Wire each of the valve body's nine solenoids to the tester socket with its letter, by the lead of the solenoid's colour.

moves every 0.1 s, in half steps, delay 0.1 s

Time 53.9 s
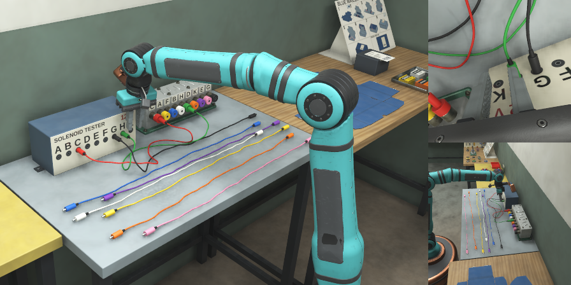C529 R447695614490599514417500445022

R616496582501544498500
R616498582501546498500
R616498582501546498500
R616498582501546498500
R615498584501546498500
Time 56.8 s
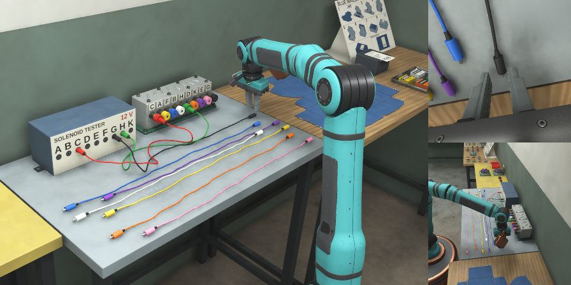C529 R542709685513598512428501570022

R499510497
R498524499502502501500
R498536499
R498536499
R499528497
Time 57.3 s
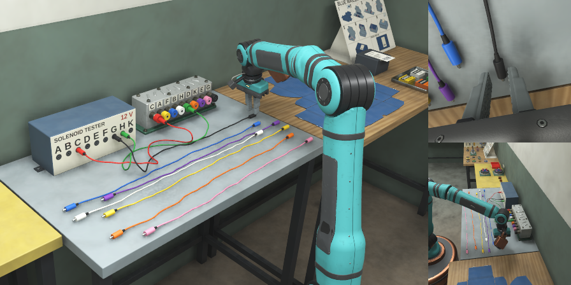C529 R542713685512598513429500570022

R501518498
R501510498
hold
hold
R500496496500500500478
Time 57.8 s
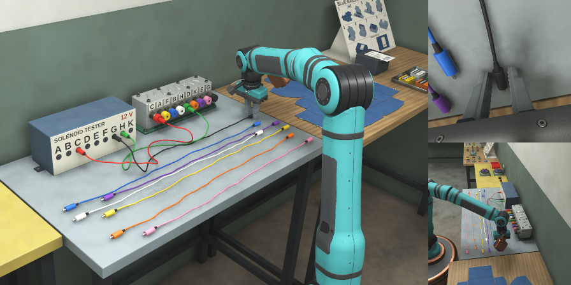C529 R542717685512598513429500570022

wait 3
R501498498
hold
hold
R499482497500490500500
R499466497500480500500
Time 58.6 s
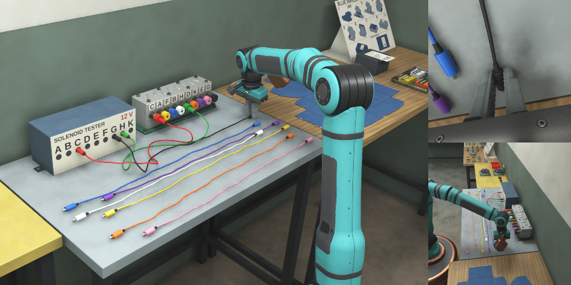C529 R542717685512598513429500570012

R498452496500468500500
R495450497500460500500
R493450496500456500500
R491450496502454501500
R489452495502452501500
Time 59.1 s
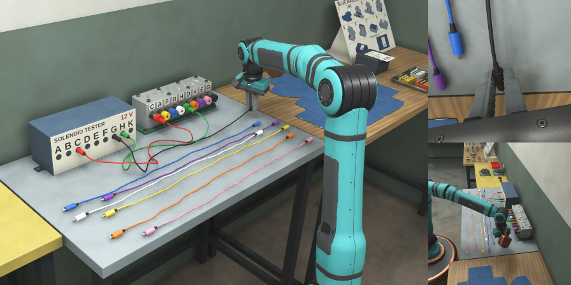C529 R541707685509598515412500547012

R486454496502452501500
R480456494500452500500
R475458494500452500500
R470464490500452500500
R465470492499452502500
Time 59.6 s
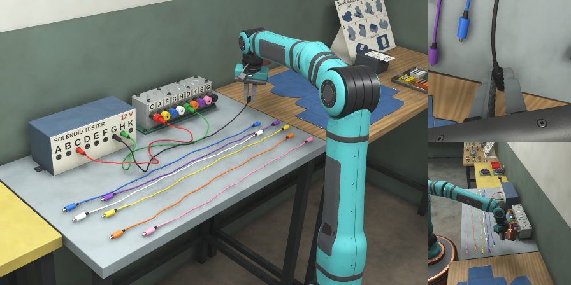C529 R537699684503598517401500517012

R459478490499452502500
R458484492502452501500
R457490489502452501500
R457494489502452501500
R456498491500452500500
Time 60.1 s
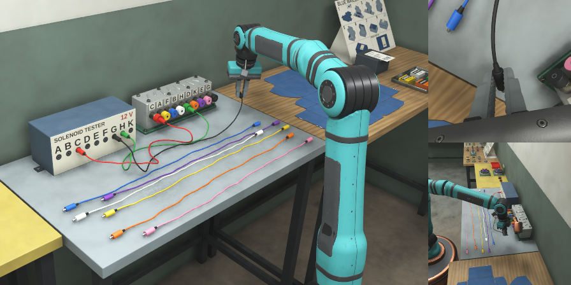C529 R529696682497598517402500481012

R454502494499452502500
R454508497499452502500
R458512499499452502500
R462520504500452500500
R467524507502454501500
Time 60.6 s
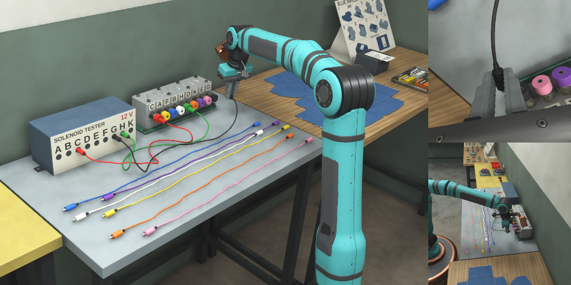C529 R518698682491599514416500445012

R474528511502460501500
R481528511502468501500
R487520509500480500500
hold
hold
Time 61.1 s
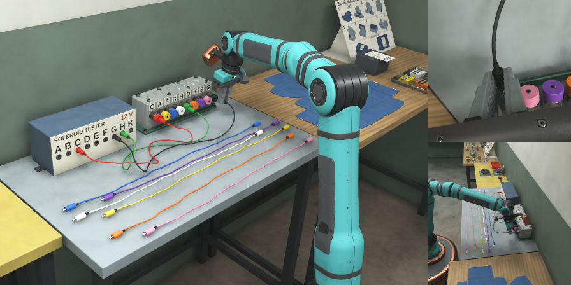C529 R514704684488598512430500429012

hold
R498498503
R493500507
R488500511
R487498513
R487496513
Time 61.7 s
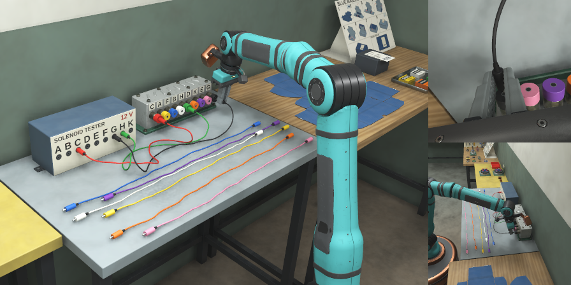C529 R513704686488598512430500428012

R487496513
R487496513
R488496511
R490496508
hold
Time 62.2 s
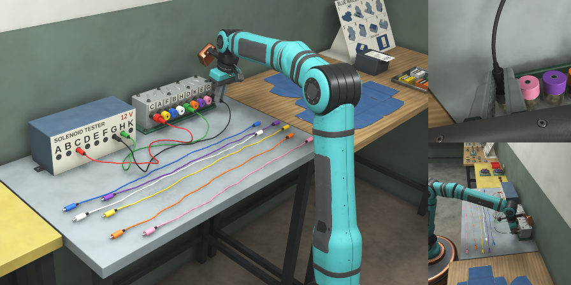C529 R511704688488599511430500428012

hold
R497496501
R503496495
hold
R503496495
hold
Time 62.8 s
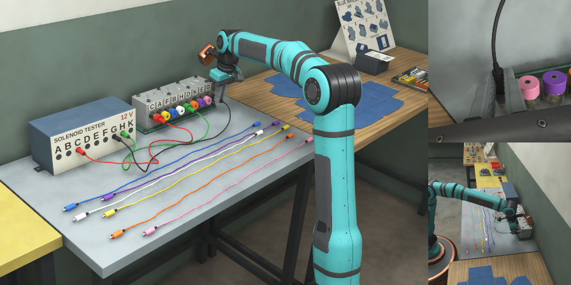C529 R511704688488599512430500428012

hold
R503496495500500500510
hold
hold
hold
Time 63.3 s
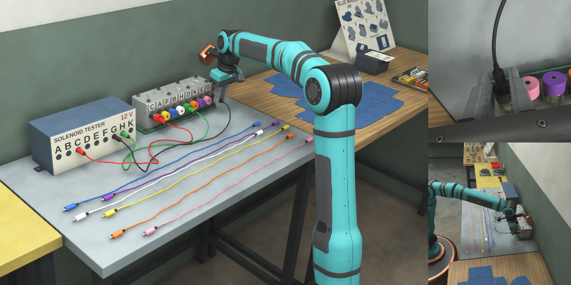C529 R511704687488598512430500428022

R502488497500504500500
R508472491500514500500
R517460485500526500500
R526458479500538500500
R535466475500546500500
R543474473500548500500
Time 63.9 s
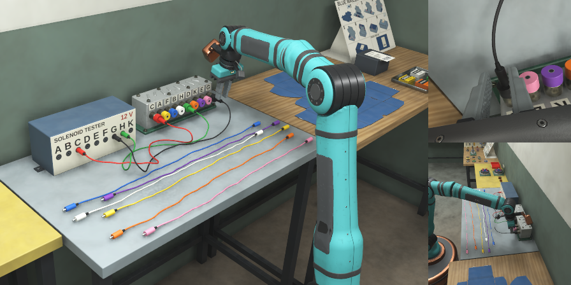C529 R513699686489599513422500438022

R547480471500550500500
R549484472500550500500
R547488471500550500500
R547492471500550500500
R549494472501550498500
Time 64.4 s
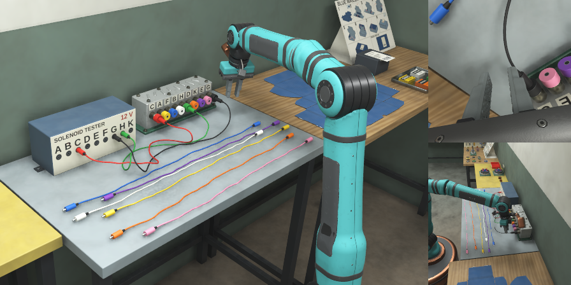C529 R523695681494599516405499470022

R550496470501550498500
R550498470501550498500
R550500470500550500500
R550504470500552500500
R549510472498552499500
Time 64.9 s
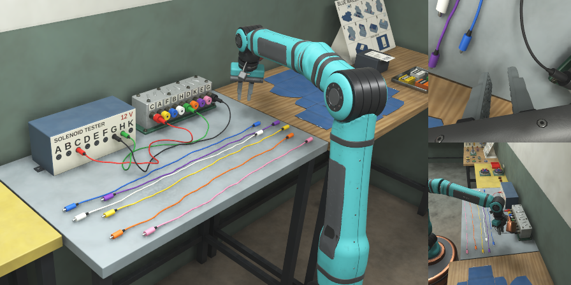C529 R533695675501598518400499506022

R546516473498550499500
R542522475500550500500
R537530479501550498500
R530538483501550498500
R519546489498550499500
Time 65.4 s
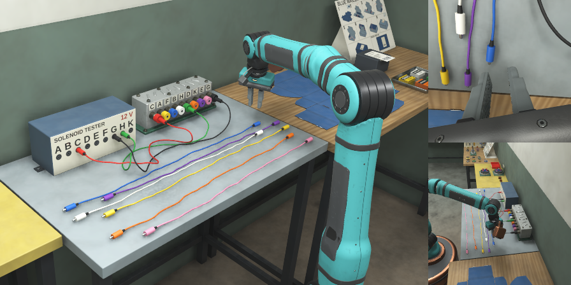C529 R543699670507599516410499543022

R509548494500548500500
R503540495500540500500
R500524496
hold
hold
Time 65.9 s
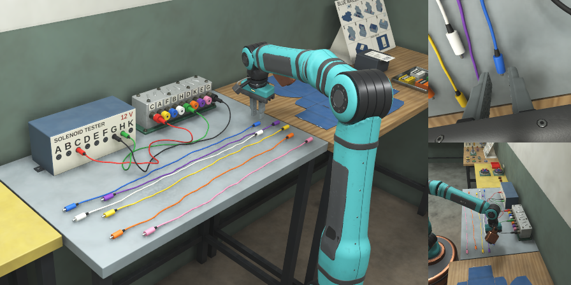C529 R545709669512599513428499569022

hold
R500512500
R500526500500502500500
R500536500
R499536497
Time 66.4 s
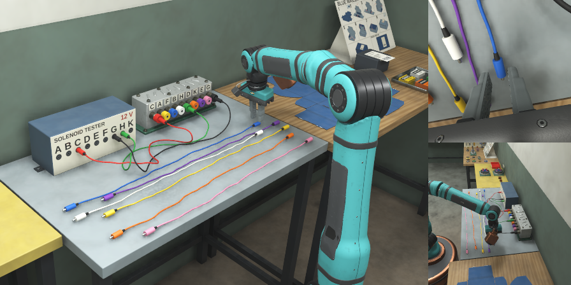C529 R545712669512599512428500570022

R499526497
R499518497
hold
hold
R501498498
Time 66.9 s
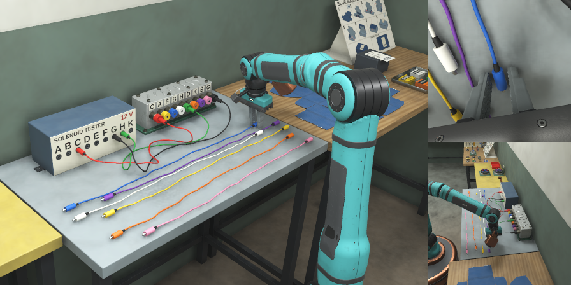C529 R545717669512599512429500570022

R501498498500500500478
hold
hold
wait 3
R498474496500490500500
R493452496500482500500
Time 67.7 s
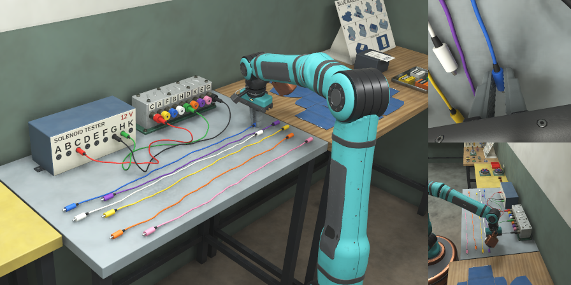C529 R545717669512599512429500570013

R482432491500468500500
R471426486500460500500
R457428482500454500500
R448434478500452500500
R437446476500452500500
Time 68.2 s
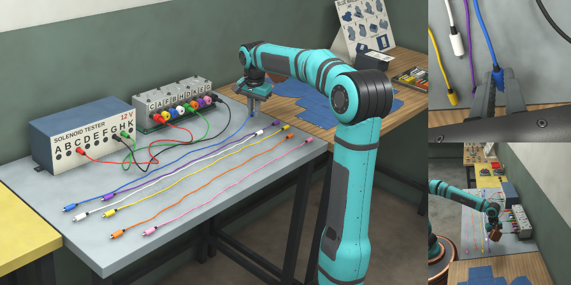C529 R541705668509599514415500553013

R432460473502452501500
R424472470502452501500
R424480467501452503500
R422486466499452502500
R422490466499452502500
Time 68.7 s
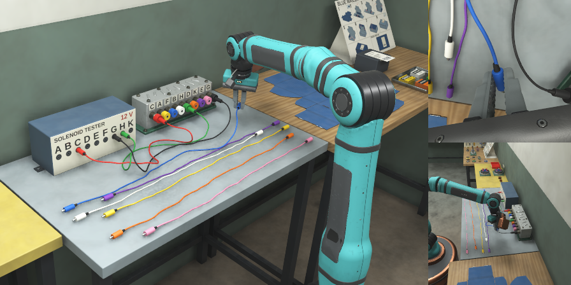C529 R526697662504598517402500520013

R421492468500452500500
R419494467500452500500
R419496467499452502500
R420498465499452502500
R421498468501452503500
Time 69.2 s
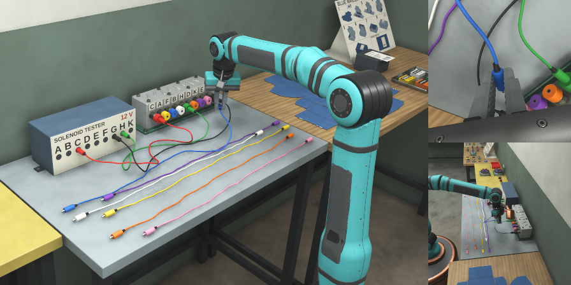C529 R507696655497599517402501481013

R421500468501452503500
R420502470499452502500
R420508472500452500500
R420516480500452500500
R423524486499454502500
